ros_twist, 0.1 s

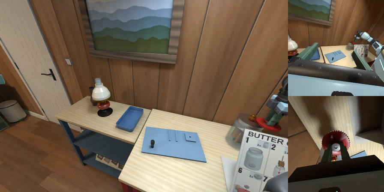R 341 -739 1069, 0 0 -100, -73 68 0, 25. L 367 202 1364, 45 -88 -14, -89 -46 2, 110. Base. Camera 122 -24 1450, 83 -23 -51, -27 -96 0

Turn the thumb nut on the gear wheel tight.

right_twist: {linear: {x: 0.000, y: 0.000, z: 0.000}, angular: {x: 0.01, y: 0.00, z: -2.01}}
right_gripper: {position: 0.000}
left_twist: {linear: {x: 0.000, y: 0.000, z: 0.000}, angular: {x: 0.00, y: 0.00, z: 0.00}}
left_gripper: {position: 0.110}
cmd_vel: {linear: {x: 0.000, y: 0.000}, angular: {z: 0.00}}
